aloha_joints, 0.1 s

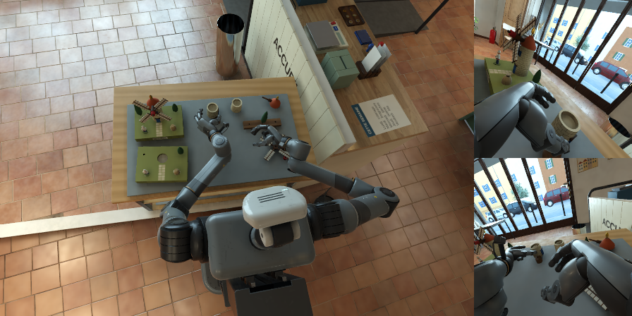R joints 4 73 -41 130 18 -18 104, 487 -122 140, 7 78 -62, 100 -9 0, 41, tips 17 18 124, 26 76 125, 6 75 125, -13 40 67. L joints 20 13 -45 82 -44 -65 155, 660 65 83, 81 -34 -48, -39 -92 0, 76, tips 17 0 124, 28 -93 125, 6 -92 125, -13 -40 67. Torso joints 745. Base. Camera 32 136 1184, 33 -14 -93, -15 -98 10
[0.345, 0.227, -0.785, 1.425, -0.762, -1.128, 2.710, 0.79, 0.017, 0.000, 0.124, 0.028, -0.093, 0.125, 0.006, -0.092, 0.125, -0.013, -0.040, 0.067, 0.071, 1.279, -0.711, 2.262, 0.318, -0.314, 1.807, 0.42, 0.017, 0.018, 0.124, 0.026, 0.076, 0.125, 0.006, 0.075, 0.125, -0.013, 0.040, 0.067, 0.745, 0.000, 0.000, 0.000]

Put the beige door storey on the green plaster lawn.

[0.388, 0.199, -0.783, 1.334, -0.765, -1.099, 2.741, 0.79, 0.017, -0.001, 0.124, 0.027, -0.093, 0.125, 0.006, -0.093, 0.125, -0.013, -0.040, 0.067, 0.072, 1.279, -0.712, 2.261, 0.319, -0.313, 1.807, 0.43, 0.017, 0.018, 0.124, 0.026, 0.075, 0.125, 0.006, 0.074, 0.124, -0.013, 0.041, 0.066, 0.745, 0.000, 0.000, 0.000]
